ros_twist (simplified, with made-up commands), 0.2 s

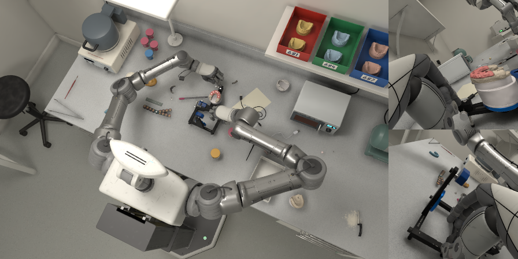R 486 -91 104, 2 19 -98, 9 98 19, 35, tips 14 25 134, 25 76 136, 6 77 135, -12 77 131. L 683 -11 63, -5 -61 -79, -6 79 -61, 0, tips 22 -48 87, 19 -52 135, 6 -47 80, -11 -43 71. Base. Camera 26 -356 1599, 23 23 -95, 40 -91 -12

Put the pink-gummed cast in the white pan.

right_twist: {linear: {x: 0.071, y: 0.049, z: 0.168}, angular: {x: -0.16, y: -0.20, z: -0.41}}
right_gripper: {position: 0.051}
right_thumb: {thumb_x: -0.006, thumb_y: -0.036, thumb_z: -0.002}
right_index: {index_x: 0.000, index_y: 0.039, index_z: 0.000}
right_middle: {middle_x: 0.000, middle_y: 0.039, middle_z: 0.000}
right_ring: {ring_x: 0.000, ring_y: 0.039, ring_z: 0.000}
left_twist: {linear: {x: 0.000, y: 0.000, z: 0.000}, angular: {x: 0.00, y: 0.00, z: 0.00}}
left_gripper: {position: 0.000}
left_thumb: {thumb_x: 0.000, thumb_y: 0.000, thumb_z: 0.000}
left_index: {index_x: 0.000, index_y: 0.000, index_z: 0.000}
left_middle: {middle_x: 0.000, middle_y: 0.000, middle_z: 0.000}
left_ring: {ring_x: 0.000, ring_y: 0.000, ring_z: 0.000}
cmd_vel: {linear: {x: 0.000, y: 0.000}, angular: {z: 0.00}}
